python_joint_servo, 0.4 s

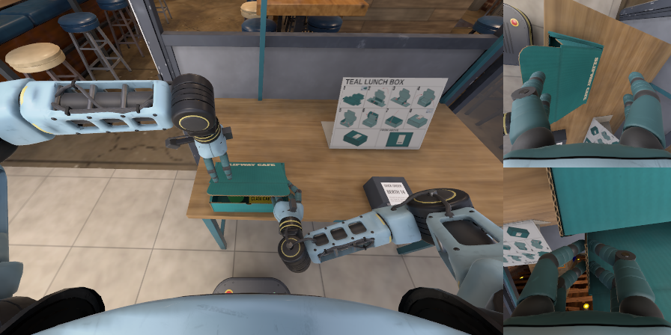R joints 55 36 -118 121 -34 -98 31, 425 -111 897, 97 -3 -26, 7 99 12, 0, tips 18 -7 130, 19 6 131, -19 8 130, -19 -5 131. L joints 102 39 -97 121 79 -83 -85, 445 91 1046, 33 0 -95, 92 21 32, 112, tips 19 66 131, 19 -66 131, -19 -66 131, -19 66 131. Torso joints 741. Base. Head 0 54. Camera 126 0 1431, 58 0 -81, 0 -100 0
right.servo_j([0.955, 0.626, -2.065, 2.106, -0.597, -1.718, 0.547])
right.gripper.move(0.000)
right.move_thumb(0.018, -0.007, 0.130)
right.move_index(0.019, 0.006, 0.131)
right.move_middle(-0.019, 0.008, 0.130)
right.move_ring(-0.019, -0.005, 0.131)
left.servo_j([1.776, 0.683, -1.690, 2.113, 1.381, -1.451, -1.478])
left.gripper.move(0.112)
left.move_thumb(0.019, 0.066, 0.131)
left.move_index(0.019, -0.066, 0.131)
left.move_middle(-0.019, -0.066, 0.131)
left.move_ring(-0.019, 0.066, 0.131)
torso.move(0.741)
base.move(0.000, 0.000, 0.000)
head.move(0.000, 0.948)

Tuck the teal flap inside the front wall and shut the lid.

right.servo_j([0.954, 0.624, -2.067, 2.103, -0.603, -1.720, 0.549])
right.move_thumb(0.019, 0.006, 0.124)
right.move_index(0.019, -0.016, 0.119)
right.move_middle(-0.019, -0.012, 0.119)
right.move_ring(-0.019, 0.017, 0.118)
left.servo_j([1.714, 0.424, -1.711, 1.892, 1.477, -1.432, -1.656])
